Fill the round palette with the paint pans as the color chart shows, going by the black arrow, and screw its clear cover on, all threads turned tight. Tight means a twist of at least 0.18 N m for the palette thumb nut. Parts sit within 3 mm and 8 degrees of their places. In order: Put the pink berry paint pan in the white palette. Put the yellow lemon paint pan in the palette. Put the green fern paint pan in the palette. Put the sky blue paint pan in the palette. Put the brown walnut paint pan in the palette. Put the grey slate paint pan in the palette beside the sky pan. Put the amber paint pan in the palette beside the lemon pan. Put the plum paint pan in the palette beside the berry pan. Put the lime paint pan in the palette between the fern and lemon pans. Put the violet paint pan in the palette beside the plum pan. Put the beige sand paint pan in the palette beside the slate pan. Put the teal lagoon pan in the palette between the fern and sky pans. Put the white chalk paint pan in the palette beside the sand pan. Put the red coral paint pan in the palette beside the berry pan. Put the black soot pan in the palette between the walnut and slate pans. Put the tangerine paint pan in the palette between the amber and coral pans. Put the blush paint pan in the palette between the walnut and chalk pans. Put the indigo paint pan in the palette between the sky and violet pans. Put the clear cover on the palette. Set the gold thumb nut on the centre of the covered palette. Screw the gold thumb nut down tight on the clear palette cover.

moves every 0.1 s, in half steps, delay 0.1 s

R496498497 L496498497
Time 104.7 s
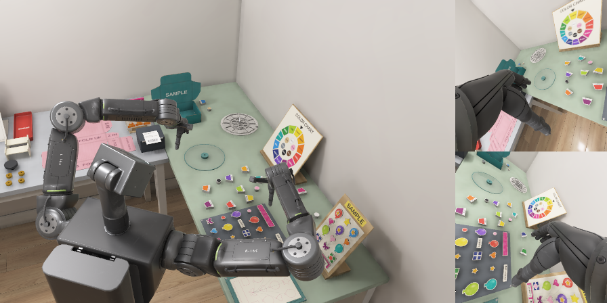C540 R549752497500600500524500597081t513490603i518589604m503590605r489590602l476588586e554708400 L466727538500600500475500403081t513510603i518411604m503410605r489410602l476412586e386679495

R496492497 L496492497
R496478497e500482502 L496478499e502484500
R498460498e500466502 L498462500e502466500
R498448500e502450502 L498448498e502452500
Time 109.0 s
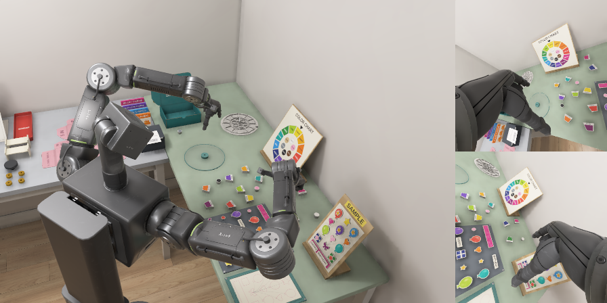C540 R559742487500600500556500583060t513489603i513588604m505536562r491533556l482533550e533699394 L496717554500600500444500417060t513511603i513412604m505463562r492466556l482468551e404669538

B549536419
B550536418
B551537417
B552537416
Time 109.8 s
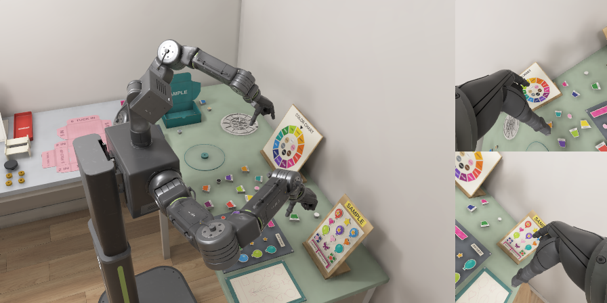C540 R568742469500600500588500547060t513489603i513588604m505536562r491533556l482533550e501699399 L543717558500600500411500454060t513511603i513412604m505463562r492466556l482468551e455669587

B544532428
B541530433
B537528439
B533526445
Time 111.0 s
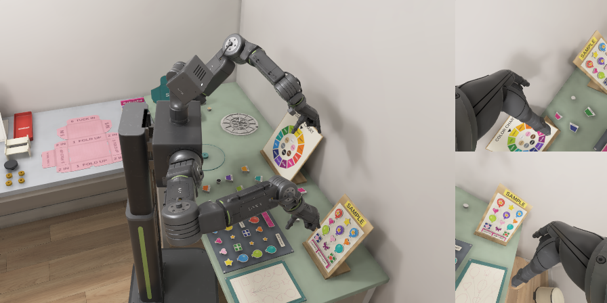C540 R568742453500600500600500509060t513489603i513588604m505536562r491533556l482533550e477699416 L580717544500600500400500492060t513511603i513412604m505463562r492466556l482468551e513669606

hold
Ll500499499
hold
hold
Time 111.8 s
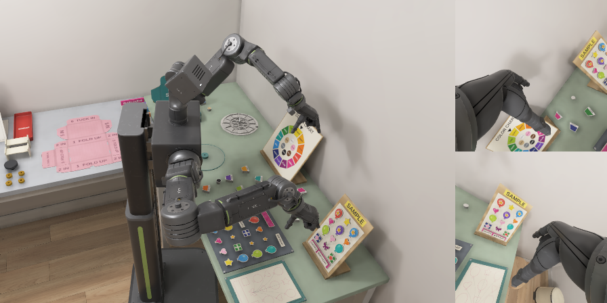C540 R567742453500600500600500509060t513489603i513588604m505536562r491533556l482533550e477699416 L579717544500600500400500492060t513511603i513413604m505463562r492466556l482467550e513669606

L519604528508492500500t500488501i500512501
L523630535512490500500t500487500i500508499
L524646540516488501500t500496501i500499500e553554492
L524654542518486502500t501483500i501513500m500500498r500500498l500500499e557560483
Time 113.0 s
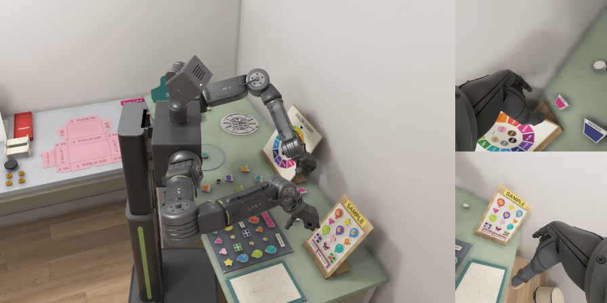C540 R568742453500600500600500509060t513489603i513588604m505536562r491533556l482533550e477699416 L591785562491596526404499470033t512492604i512429605m505463562r492466555l482467550e536701600

L512626523506494499500e521608486
L505598513504496499500e512588490
L501560506e506554491
L499530504e504530491
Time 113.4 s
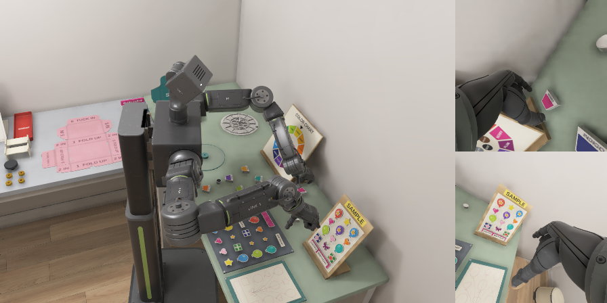C540 R568742453500600500600500509060t513489603i513588604m505536562r491533556l482533550e477699416 L593805565490595529406500467034t512493604i512429605m505463562r492466556l482467550e540718597

hold
hold
hold
hold
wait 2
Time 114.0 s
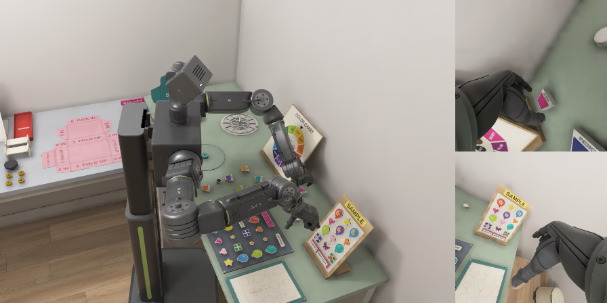C540 R568742453500600500600500509060t513489603i513588604m505536562r491533556l482533550e477699416 L593808565490595529406500467034t512493604i512429605m505463562r492466556l482467550e540722596

L495496503
hold
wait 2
L500512500t500496500i500503500e500518502
L502526498t500494500i500505500e502538502
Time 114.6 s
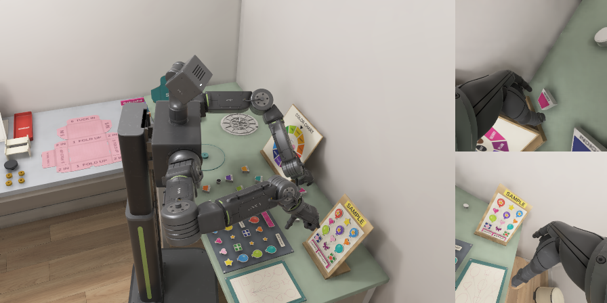C540 R568742453500600500600500509060t513489603i513588604m505536562r491533556l482533550e477699416 L593808566490595529406500467034t512493604i512429605m505463562r492466556l482467550e540721597

L502534500i500505500e502546498
L500532500t500495500i500505500
L498524502t500496500i500505500
L498514502t500496500i500505500
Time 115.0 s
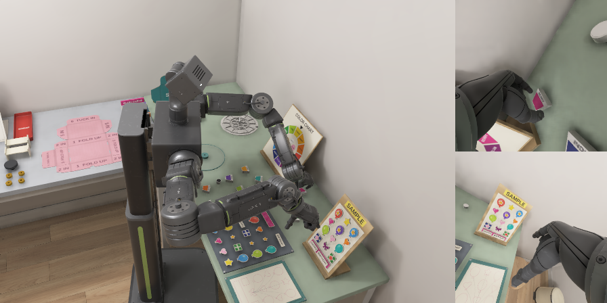C540 R568742453500600500600500509060t513489603i513588604m505536562r491533556l482533550e477699416 L593812565490595529406500467026t513487604i512434605m505463562r492466556l482467550e540727597

Lt500496500i500505500
Lt500496500i500505500
L498502502t500496500i500505500
Lt500498500i500503500
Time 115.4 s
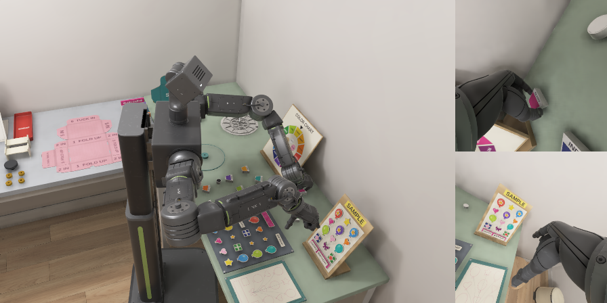C540 R568742453500600500600500509060t513489603i513588604m505536562r491533556l482533550e477699416 L594814565490595529406500467019t512483605i512439606m505463562r492466556l482467550e540728597

L498500502t500493499i501507499m500500498r500500498l501500498
Lt501492498i501508498m500500497
Lt501490498i501511498r500500497
Lt501490498m500500497l501500498
L498490502r500500498
L498472502m500500497r500500498l500500498
L500442500500504500500t501489498i502511497r500500498l500500498
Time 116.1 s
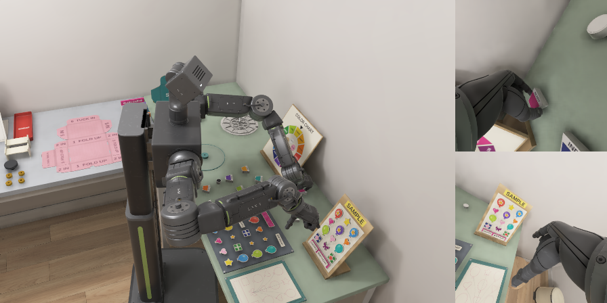C540 R568742453500600500600500509060t513489603i513588604m505536562r491533556l482533550e477699416 L593814565490595529406500467017t512482604i512441605m505463558r492466552l483467547e540728597

L501408494500512500500m500500497r500500498
L502380492500520500500r500500498l500500498e493418525
L501360494500526502500t501488498i502511498m500500498r500500498e485402536
L495350505500532502500t501487497i501512497m500499498r500499498l500499498e475396552
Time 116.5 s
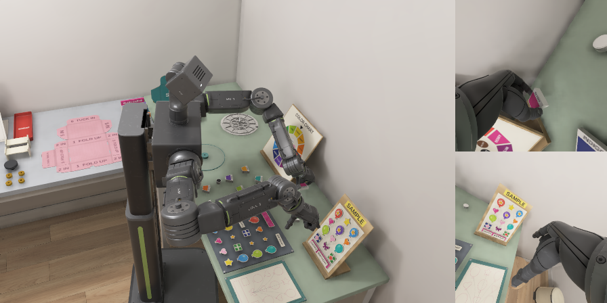C540 R568742453500600500600500509060t513489603i513588604m505536562r491533556l482533550e477699416 L594802564492595530404500472017t513482604i513441605m505463555r492467550l482467545e540720600

L483350525500536500500e462398574
L466368554500540500500e448408602
L447396587500540500500r500499499l500499499e433424629
L432428613500540502500e416444648
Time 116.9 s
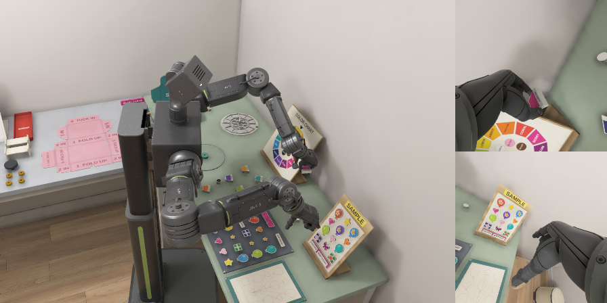C540 R568742452500600500600500509060t513489603i513588604m505536562r491533556l482533550e477699416 L592779567497595531400500491017t513481604i512441605m505462553r492466548l482466543e535703611

L422456629500536502500
L417480636500532502500e393512664
L415496638500530502500r499499499e380548665
L413510637500528502500e365576660
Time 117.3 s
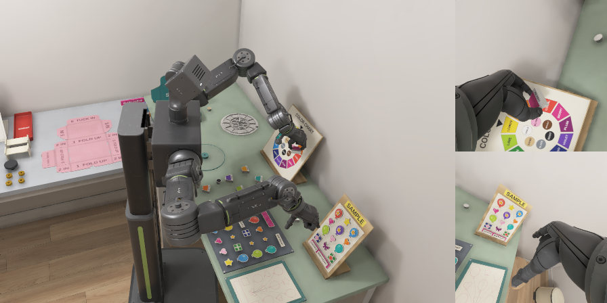C540 R568742453500600500600500509060t513489603i513588604m505536562r491533556l482533550e477699416 L582769586504595531401500512017t513481604i512441605m505462553r492465547l482465543e520697636

L411518637500526500500e350596643
L409526634500526500500e331606625
L407530634500524500500e321604596
L407534634502524500500
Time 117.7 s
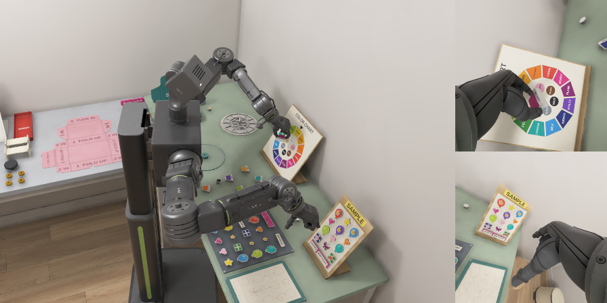C540 R568742453500600500600500509060t513489603i513588604m505536562r491533556l482533550e477699416 L568771608509595529404500528017t513481604i512441605m505462553r491464547l482465543e496711660

L408538630502524500500
L409544626502524500500
L407548624500522500500
L408550622500522500500
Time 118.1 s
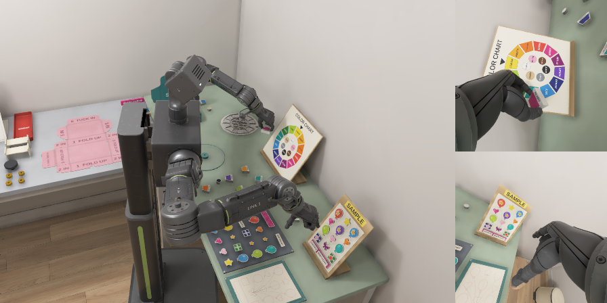C540 R567742453500600500600500509060t513489603i513588604m505536562r491533556l482533550e477699416 L553777629513595528409500541017t513481604i512441605m505462553r491464547l482465543e465727669

L408552622500522500500e352560465
L408556620502522500500e375546460
L408560620502522500500e396536458
L410564618502522500500e416530460
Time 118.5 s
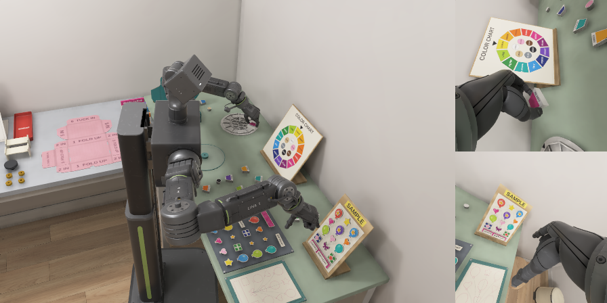C540 R567742453500600500600500509060t513489603i513588604m505536562r491533556l482533550e477699416 L538786649516595525414501552017t513481604i512441605m505462553r491464547l482465543e440738665

L409568616502522500500e434526464
L412570611502522500500e453528470
L417574603502522500500e470534476
L432574584502518500500
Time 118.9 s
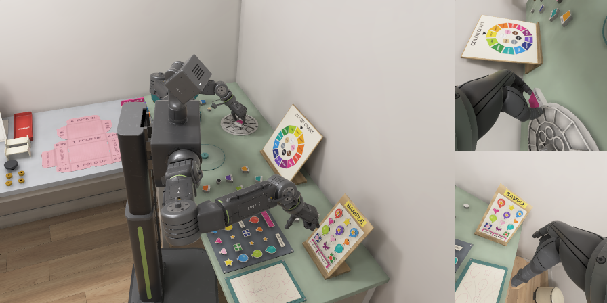C540 R567742453500600500600500509060t513489603i513588604m505536562r491533556l482533550e478699416 L524797668519595523421501562017t513481604i512441605m505462553r491464547l482465543e428743658

L454570556502514500500
L473556531
hold
L495514503
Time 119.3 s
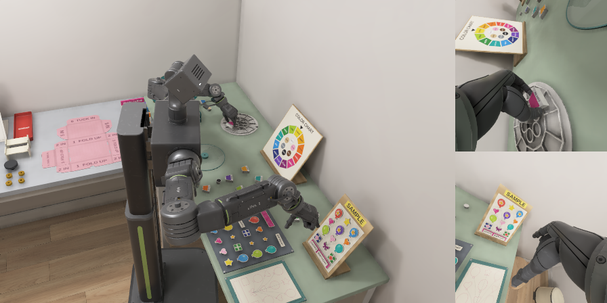C540 R567742453500600500600500509060t513489603i513588604m505536562r491533556l482533550e478699416 L515808679521595522427500568017t513481604i512441605m505462553r491464547l482465543e426747656

hold
hold
hold
hold
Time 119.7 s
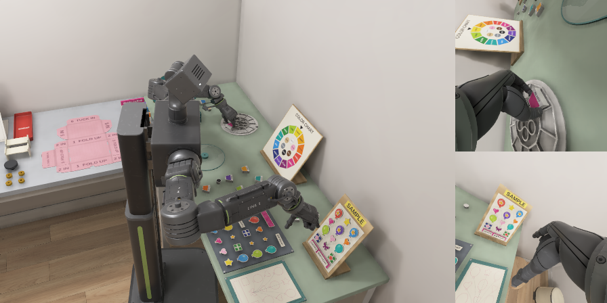C540 R567742453500600500600500509060t513489603i513588604m505536562r491533556l482533550e478699416 L515810679521595522427500569017t513481604i512441605m505462553r491464547l482465543e427748656

hold
hold
L500500498
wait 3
L500500500500502500500
L502504500
L502508500
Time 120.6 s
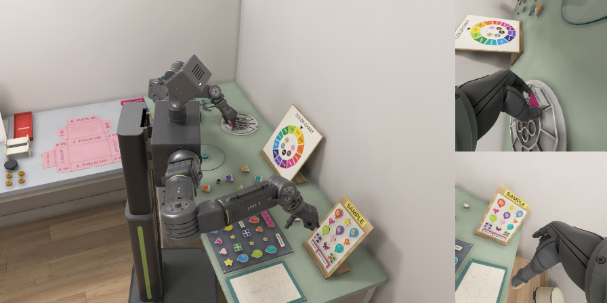C540 R567742453500600500600500509060t513489603i513588604m505536562r491533556l482533550e478699416 L515810679521595522427500569017t513481604i512441605m505462553r491464547l482465543e427748657

L500512500500502500500t500488497
L498512500
L498510500
L500506500
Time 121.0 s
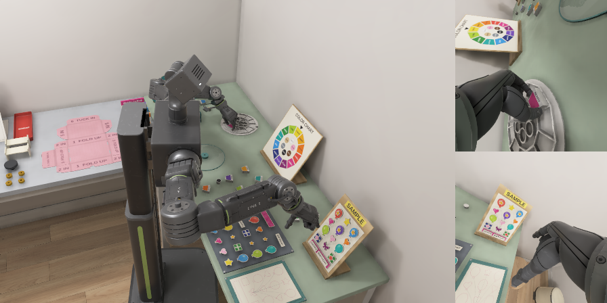C540 R567742453500600500600500509060t513489603i513588604m505536562r491533556l482533550e478699416 L515812679521595522428500570017t512482604i512441605m505462553r491464547l482465543e428748657

hold
hold
hold
Lt500494499i501506499
Lt500499500i500500501
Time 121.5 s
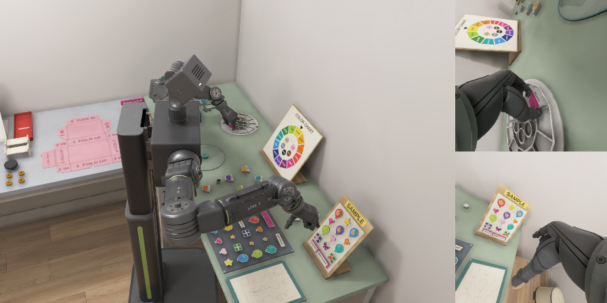C540 R567742453500600500600500509060t513489603i513588604m505536562r491533556l482533550e478699416 L515813679521595522428500570017t512482604i512441605m505462553r491464547l482465543e428749657

Lt500501500i500499500
Lt500502500i500499500
Lt500502500i500498499
Lt500503500i500497500
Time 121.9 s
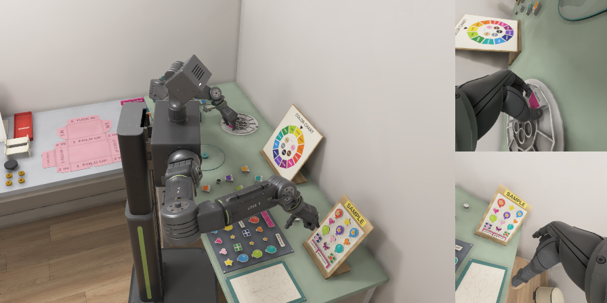C540 R567742453500600500600500509060t513489603i513588604m505536562r491533556l482533550e478699416 L515813679521595522428500570020t512484604i512439605m505462553r491464547l482465543e428749657

Lt500508500i500491500m500501503r500500502l500501503
L498498498i500491500m500501506r500501503
Lm500501507r500502506l501501505
Li501497500m500500505r500500504
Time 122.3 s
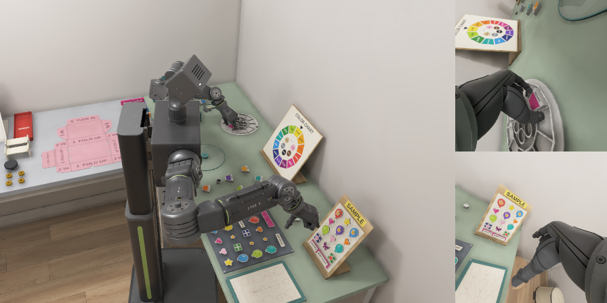C540 R567742453500600500600500509060t513489603i513588604m505536562r491533556l482533550e478699416 L515813679521595522428500570031t512491604i512431605m505464557r491465549l481466545e428749657

Lm500500504r500500503l500500502
Lr500500502l500500501
Lr500500502l500500501
hold
L498496500l500500501
L498490500r500500501
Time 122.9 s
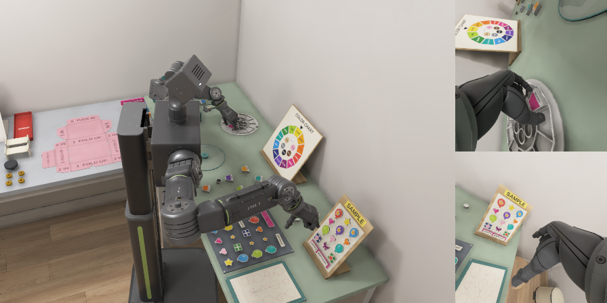C540 R567742453500600500600500509060t513489603i513588604m505536562r491533556l482533550e478699416 L515813679521595522428500570033t512492604i513429605m505464562r491465554l482466549e428748657

L498484500
L498478500r500501501
L498466498500502500500
L499450494498508500500
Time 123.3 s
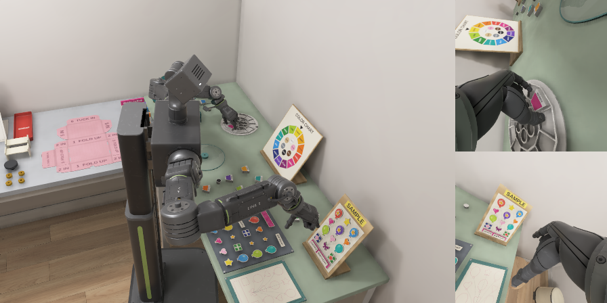C540 R567742453500600500600500509060t513489603i513588604m505536562r491533556l482533550e478699416 L515811679521595522428500570033t512492604i513429605m505464562r491466555l481467549e428748657

L504436478498522500500
L509430455498542502500
L516432424497558504500
L520444394497568505500
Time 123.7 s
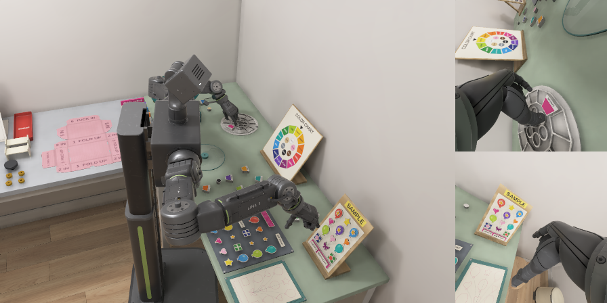C540 R567742453500600500600500509060t513489603i513588604m505536562r491533556l482533550e478699416 L516802676523595519436500577033t512492604i513429605m505464562r491466555l481467549e427745658

L524456372496570507500
L525468360496572507500e555462532
L524474354496572507500e570448537
L523480350496572509500
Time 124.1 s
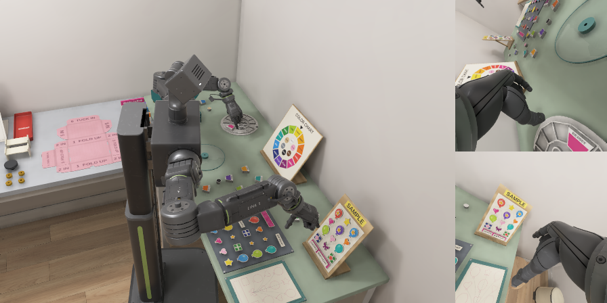C540 R567742453500600500600500509060t513489603i513588604m505536562r491533556l482533550e478699416 L520794657525596509469499595033t512492604i513429605m505464562r491466555l481466549e433741662

L523484348498572510500
L523486350500572510500
L523486350500572510500
L522488351500572510500
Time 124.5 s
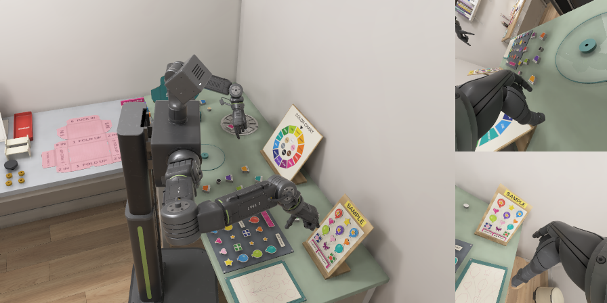C540 R567742453500600500600500509060t513489603i513588604m505536562r491533556l482533550e478699416 L524791633521598499508499600033t512492604i513429605m505464562r491466555l481466549e449733668

L522490351502572511500
L521494349502574509500e689452476
L519498349504574509500e700452451
L517500350506574509500e701458427
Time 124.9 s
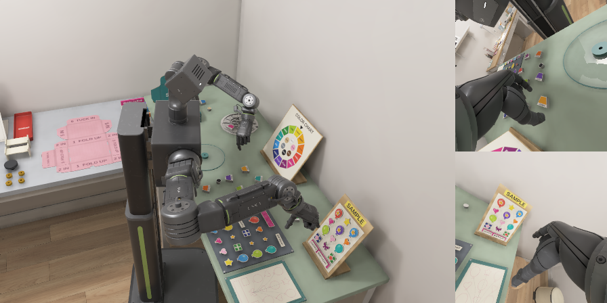C540 R568742453500600500600500509060t513489603i513588604m505536562r491533556l482533550e477699416 L528789609514599494547499588033t512492604i513429605m505464562r491466555l481466549e476725668

L517506350507572507500e698468400
L515514350507572507500e689482376
L513524347507570506500e675498354
L513536347507570506500e659504331
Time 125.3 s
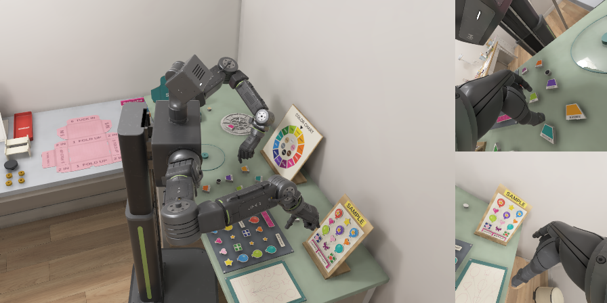C540 R568742453500600500600500509060t513489603i513588604m505536562r491533556l482533550e477698416 L531790585506600494579499562033t512492604i513429605m505464562r491466555l481466549e508719655

L512548351507566504500e634520323
L512560362508558502500e609534318
L509568386506546499500
L506570422504532499500
